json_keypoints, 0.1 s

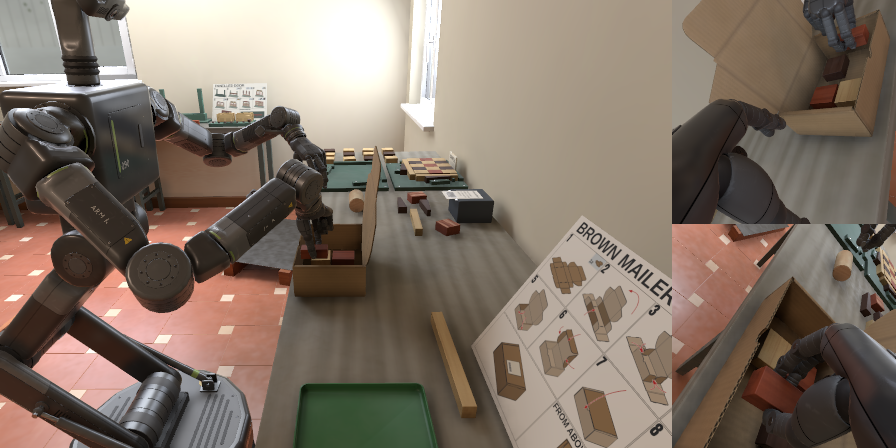R 486 -44 866, 13 -1 -99, 3 100 -1, 24, tips 15 27 124, 23 66 125, 6 66 125, -10 43 56, -22 41 51. L 461 250 933, 13 -17 -98, -61 77 -21, 96, tips 15 12 123, 24 -105 125, 6 -106 125, -10 -40 66, -22 -39 60. Base. Camera 556 -932 1304, -2 92 -39, 100 1 -2
{"right": {"points": [470.3, -42.3, 985.4, 485.5, -66.0, 866.7, 486.9, -21.7, 866.3], "thumb": [15.1, 26.5, 124.3], "index": [23.3, 65.7, 125.4], "middle": [5.8, 66.2, 124.8], "ring": [-10.0, 43.3, 55.7], "little": [-21.7, 41.4, 50.9]}, "left": {"points": [445.2, 269.7, 1050.6, 426.0, 294.3, 921.0, 496.3, 205.3, 945.6], "thumb": [14.8, 12.4, 122.9], "index": [23.7, -104.6, 124.7], "middle": [6.4, -106.0, 125.2], "ring": [-9.8, -39.9, 66.4], "little": [-21.6, -39.1, 59.7]}, "base": [0.0, 0.0, 0.000]}

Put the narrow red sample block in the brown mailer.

{"right": {"points": [470.0, -42.9, 958.3, 486.1, -58.8, 839.5, 487.0, -29.2, 839.4], "thumb": [17.3, 51.3, 115.6], "index": [21.7, 52.1, 121.3], "middle": [5.4, 54.8, 120.3], "ring": [-10.2, 43.6, 55.5], "little": [-20.9, 40.6, 51.7]}, "left": {"points": [444.9, 268.8, 1051.0, 425.7, 293.6, 921.5, 495.9, 204.6, 945.9], "thumb": [14.7, 11.8, 122.7], "index": [23.8, -106.2, 124.4], "middle": [6.4, -106.2, 125.1], "ring": [-9.8, -39.7, 67.1], "little": [-21.4, -39.1, 59.6]}, "base": [0.1, 0.0, 0.000]}
